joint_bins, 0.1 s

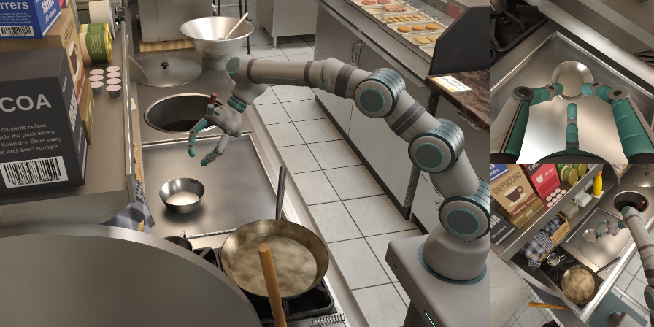R joints 48 38 8 55 44 68 22, 618 -464 1021, 63 27 -73, 19 -96 -19, 40, tips 0 -30 179, 25 15 179, -26 15 179. Camera 755 765 1840, -18 -81 -57, -98 22 0

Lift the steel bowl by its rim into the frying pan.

128 132 126 124 122 130 145 55 128 128 128 128 128 128 128 128 128
